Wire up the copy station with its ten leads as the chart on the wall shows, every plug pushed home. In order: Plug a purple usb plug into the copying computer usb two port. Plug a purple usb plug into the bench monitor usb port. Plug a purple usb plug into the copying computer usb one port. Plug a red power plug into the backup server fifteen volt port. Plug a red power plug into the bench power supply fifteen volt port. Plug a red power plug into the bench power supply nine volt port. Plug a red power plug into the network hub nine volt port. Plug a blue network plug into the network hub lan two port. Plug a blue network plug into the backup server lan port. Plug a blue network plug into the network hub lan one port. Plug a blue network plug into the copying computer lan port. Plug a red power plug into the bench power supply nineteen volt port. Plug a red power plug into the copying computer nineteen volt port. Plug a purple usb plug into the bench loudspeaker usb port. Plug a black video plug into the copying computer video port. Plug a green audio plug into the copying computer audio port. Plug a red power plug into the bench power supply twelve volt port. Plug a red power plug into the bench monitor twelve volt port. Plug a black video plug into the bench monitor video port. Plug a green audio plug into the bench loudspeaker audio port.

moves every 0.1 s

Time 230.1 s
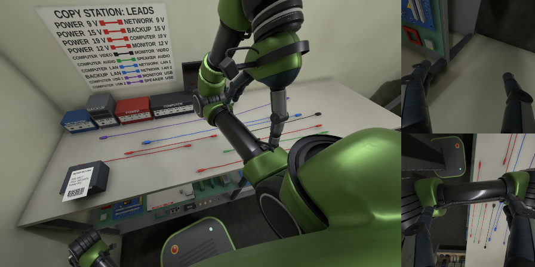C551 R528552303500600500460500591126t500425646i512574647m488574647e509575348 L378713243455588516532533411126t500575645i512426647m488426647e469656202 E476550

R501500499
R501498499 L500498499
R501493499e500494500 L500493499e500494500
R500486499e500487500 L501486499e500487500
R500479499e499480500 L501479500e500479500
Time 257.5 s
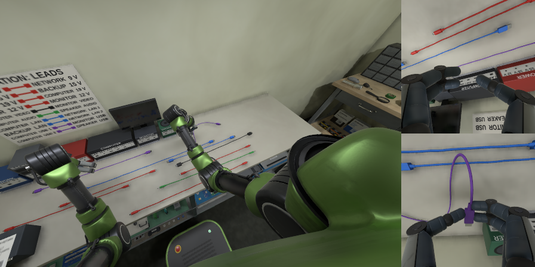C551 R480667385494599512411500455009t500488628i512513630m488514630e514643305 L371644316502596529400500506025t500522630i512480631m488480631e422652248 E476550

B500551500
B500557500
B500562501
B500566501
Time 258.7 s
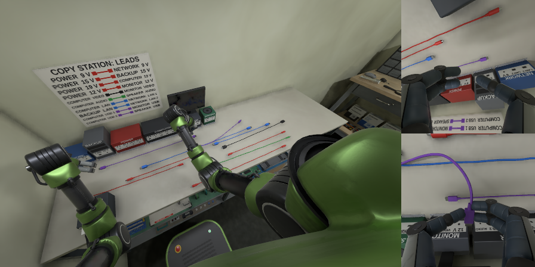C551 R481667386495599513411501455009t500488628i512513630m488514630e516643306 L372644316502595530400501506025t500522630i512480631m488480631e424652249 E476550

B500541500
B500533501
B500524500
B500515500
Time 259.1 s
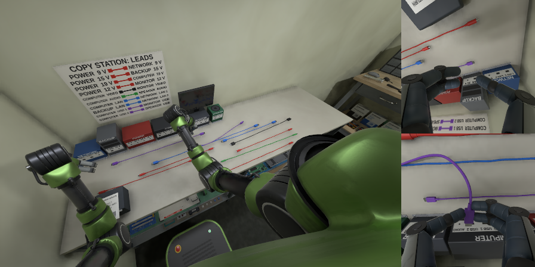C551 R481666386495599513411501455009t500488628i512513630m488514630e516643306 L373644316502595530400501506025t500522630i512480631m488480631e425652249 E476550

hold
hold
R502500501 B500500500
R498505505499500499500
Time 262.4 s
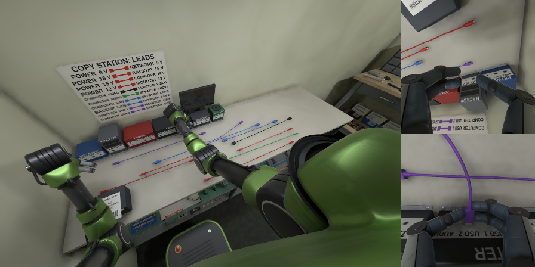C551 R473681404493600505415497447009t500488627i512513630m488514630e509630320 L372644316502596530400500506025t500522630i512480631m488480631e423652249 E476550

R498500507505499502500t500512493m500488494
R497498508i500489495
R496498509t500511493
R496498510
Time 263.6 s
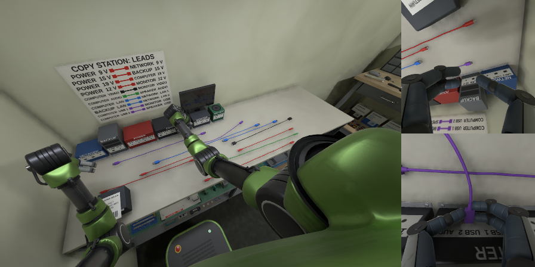C551 R472682405492599508416498446008t500489627i512513630m488514630e510632318 L372644316502596530400500506025t500522630i512480631m488480631e423652249 E476550

hold
hold
R501499499
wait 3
Rt500510494i500490495 L508503511499506501500
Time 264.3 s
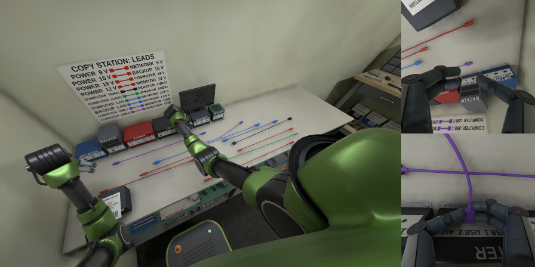C551 R473682405492599508416498446008t500489627i512513630m488514630e510632318 L372644316502596529400500506025t500522630i512480631m488480631e424652248 E476550

Rt500505497i500495497m500494497 L516506524497512501500
Rt500497501i500501500m500500499 L527511539495519502500
Rt500493502i500505500m500503500 L535514549494524503500
Rt500493502i500505501m500504500 L543517555494527504500
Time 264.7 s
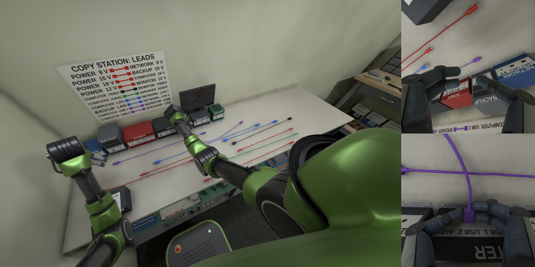C551 R473681405492599508416498446014t500484628i512515630m488516631e510632318 L380648328506597523404499527025t500522630i512480631m488480631e425651253 E476550

R502498498t500494502i500505501 L549518556495529505500
R502491498t500498501i500502501 L554518555495530505500
R502481496 L557518553495530505500
R504467491501500501500m500499500 L560519549496529504500
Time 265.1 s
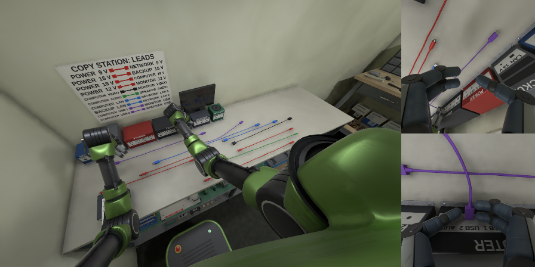C551 R473678404492599509416498446021t500481630i512518631m488518631e510632317 L397654346506599514418497557025t500522630i512480631m488480631e430649259 E476550

R508455485502500501500i500499500m500499500 L562519547496529504500
R516446476503500502500 L565519543497528504500
R527442472503499503500 L566518539497527505500
R544447476502496504500 L563516533498525504500
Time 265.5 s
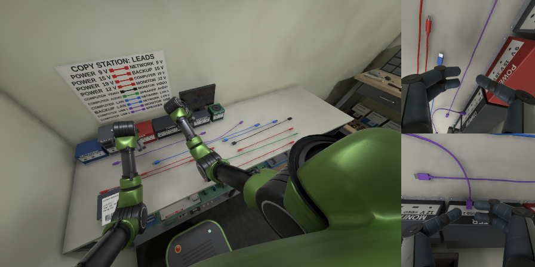C551 R477664398490599512416498446020t500481630i512518631m488517631e513637313 L415660358505600508437497578025t500522630i512480631m488480631e437646265 E476550

R560455485501494506500 L556514527499522504500
R572464493501492506500 L545511520499517502500
R577470498503491506500 L533508514500512502500
R579473498504490504500 L520505507500507501500
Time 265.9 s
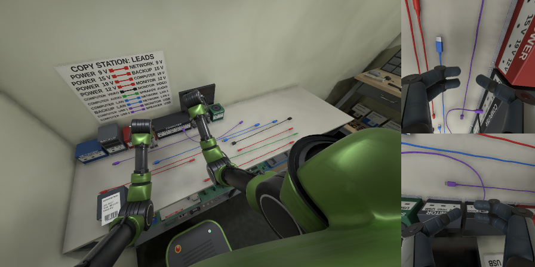C551 R500650395481597513422493438020t500481630i512517631m488517631e523642311 L432664366503600505456496590025t500522630i512480631m488480631e442645268 E476550

R578475497506490503500
R574477495506491501500
R567480494507492500500
R555484494506493499500
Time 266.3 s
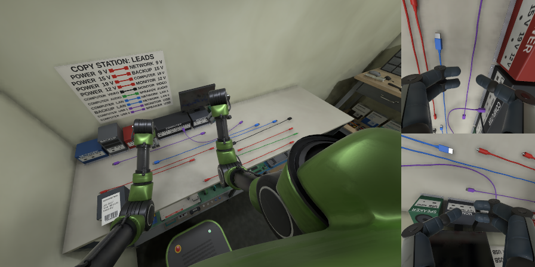C551 R523643394478596518428497430020t500481630i512517631m488517631e535646310 L433665367503600506458496591025t500522630i512480631m488480631e443645269 E476550

R542487494505495499500
R525492495503497499500
R512495497
hold
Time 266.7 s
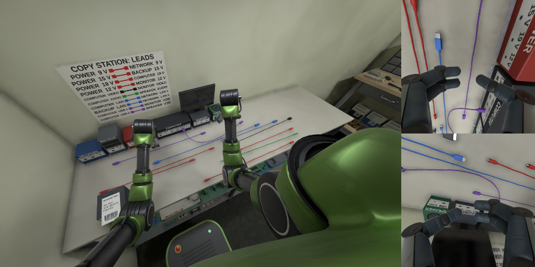C551 R532640393478595520431499428020t500481630i512517631m488517631e540648308 L433665367503600506458496590025t500522630i512480631m488480631e443645269 E476550

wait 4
R499498498 L499499499
hold
hold
R499499499 L499499498
hold
hold
hold
B500498500
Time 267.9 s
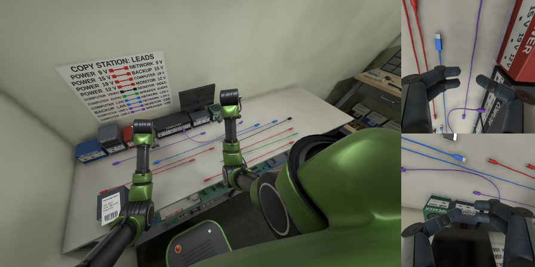C551 R532640393478595520431500428020t500481630i512517631m488517631e540648308 L433665367503600506458496590025t500522630i512480631m488480631e443645269 E476550

B500490500
B500480500
B500469501
B500459500
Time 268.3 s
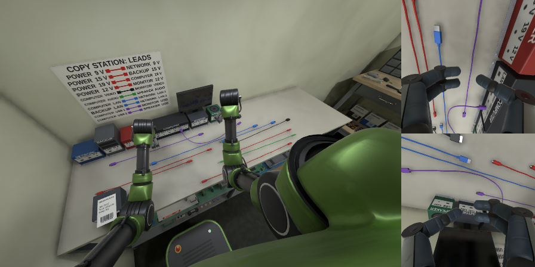C551 R533640393479596520431500428020t500481630i512517631m488517631e542648309 L433665367503600506458496590025t500522630i512480631m488480631e444645269 E476550

B500451500
B500445500
B500440501
B500436501
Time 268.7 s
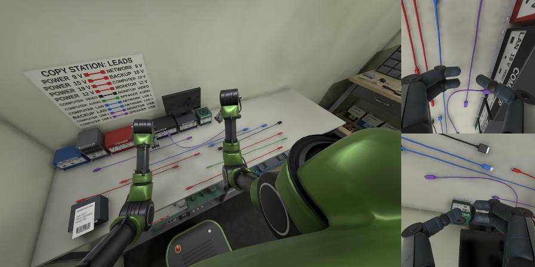C551 R532640393478595520431500428020t500481630i512517631m488517631e540648308 L433665367503600506458496590025t500522630i512480631m488480631e443645269 E476550

B500435500
B500436500
B500439500
B500443501
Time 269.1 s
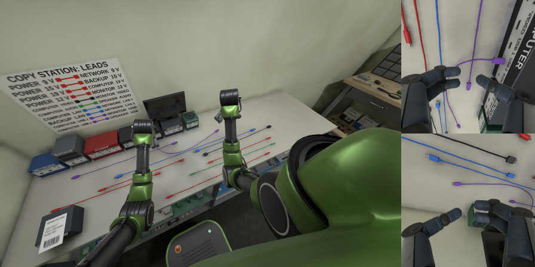C551 R532640393478595520431499428020t500481630i512517631m488517631e542648309 L432665367503600506458496590025t500522630i512480631m488480631e445645270 E476550

B500449500
B500457500
B500467500
B500477501
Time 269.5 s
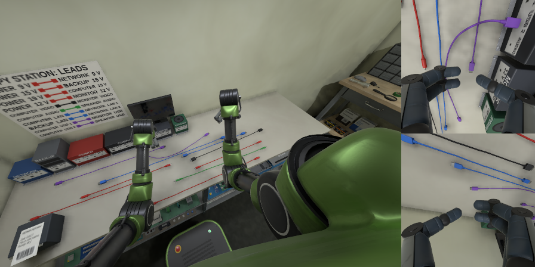C551 R531640393478595520431499428020t500481630i512517631m488517631e538648308 L432665366502600506458496590025t500522630i512480631m488480631e441645268 E476550

B500487500
hold
hold
hold
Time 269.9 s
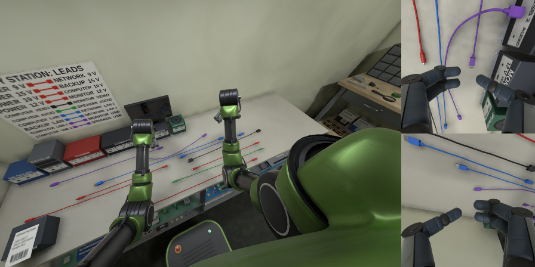C551 R531640393478595520431500428020t500481630i512517631m488517631e539648308 L432665367503600506458496590025t500522630i512480631m488480631e442645268 E476550

hold
hold
L500509504
L499521508500501500500
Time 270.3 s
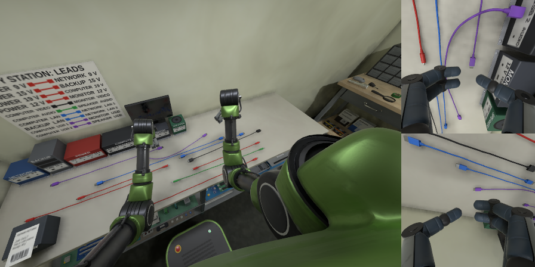C551 R532640393478595520431499428020t500481630i512517631m488517631e540648308 L433665367503600506458496590025t500522630i512480631m488480631e443645269 E476550

L497535511500502500500
L498544512
L498546509
L499544504
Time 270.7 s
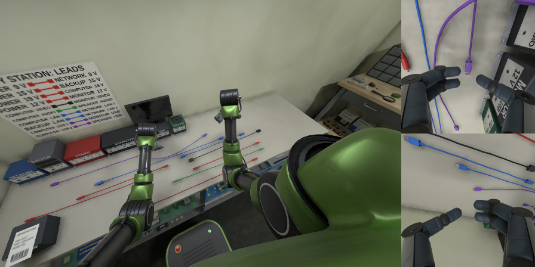C551 R532640393478595520431500428020t500481630i512517631m488517631e540648308 L432678371503600505459497591025t500522630i512480631m488480631e443645269 E476550

L500536500
L500527498
L500517498
L499509499
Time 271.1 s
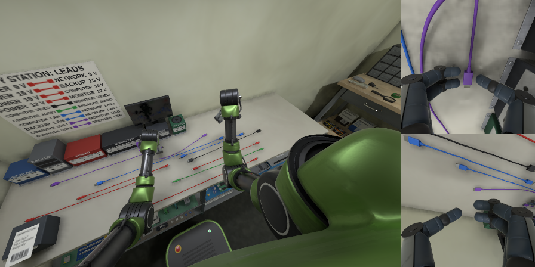C551 R532640393478595520431500428020t500481630i512517631m488517631e540648308 L432688371503600505459496591025t500522630i512480631m488480631e443646267 E476550

hold
hold
hold
R499499499 L500501499t500495500i500505500m500505500
hold
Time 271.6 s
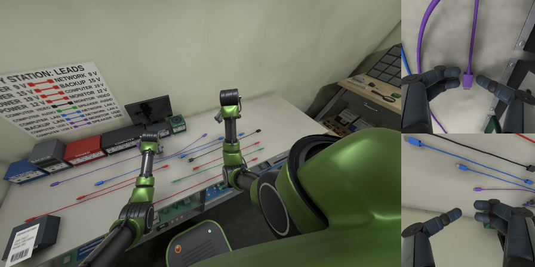C551 R532640393478595520431500428020t500481630i512517631m488517631e540648308 L432689372503600506459496591024t500521630i512480630m488480631e442646267 E476550

L501501499t500495500m500505500
Lt500495500i500505500m500506499
Lt500495500i500505500
Lt500500501m500505499
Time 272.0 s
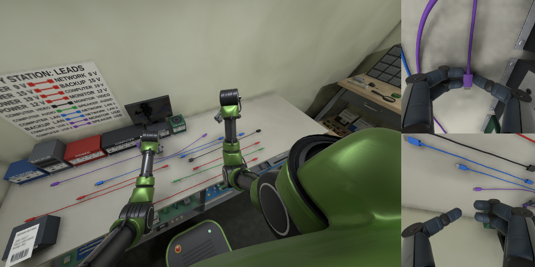C551 R532640393478595520431500428020t500481630i512517631m488517631e540648308 L432689372503600506459496591013t500515629i512486630m488486631e443646267 E476550

Lt500499499i500500499m500501499
Lt500497498i500501499m500502499
Lt500494497i500502498m500503498
hold
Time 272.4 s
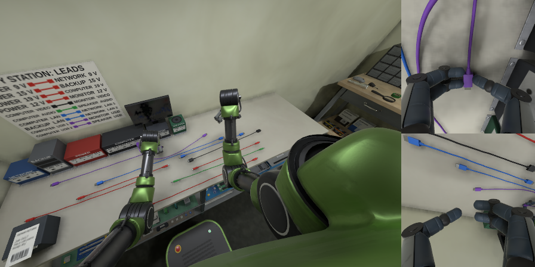C551 R532640393478595520431500428020t500481630i512517631m488517631e540648308 L432689372503600506459496591012t500515629i512486630m488486631e443646267 E476550

Li500504499m500504498
hold
hold
L502495499500501500500
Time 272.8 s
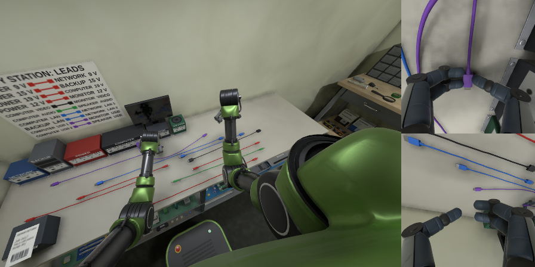C551 R532640393478595520431500428020t500481630i512517631m488517631e540648308 L432689372503600506459496591011t500515629i512486630m488486631e443646267 E476550

L506489500
L515483501500502500500
L524481503500504500500
L537484504500507500500
